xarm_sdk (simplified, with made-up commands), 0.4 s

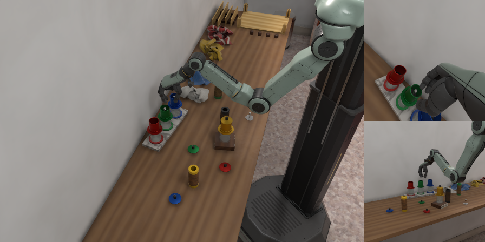R 513 -471 1055, 2 -2 -100, 75 -66 3, 28, tips 19 32 149, 31 80 150, 8 80 150, -13 49 78. Base. Camera 1110 680 2180, -35 -62 -70, -86 52 -3
arm.set_servo_cartesian([513.1, -470.8, 1054.6, 178.3, 0.0, 48.6])
arm.set_gripper_position(210)
arm.move_thumb(19.1, 32.1, 149.1)
arm.move_index(30.8, 79.8, 150.2)
arm.move_middle(7.7, 79.5, 149.8)
arm.move_ring(-13.3, 48.9, 77.7)
base.move(0.0, 0.0, 0.0)

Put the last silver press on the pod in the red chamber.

arm.set_servo_cartesian([405.9, -426.2, 1047.5, 179.2, -0.2, 49.1])
arm.set_gripper_position(221)
arm.move_thumb(19.2, 31.2, 149.1)
arm.move_index(30.8, 80.4, 150.2)
arm.move_middle(7.6, 80.1, 149.7)
arm.move_ring(-13.3, 48.3, 79.1)
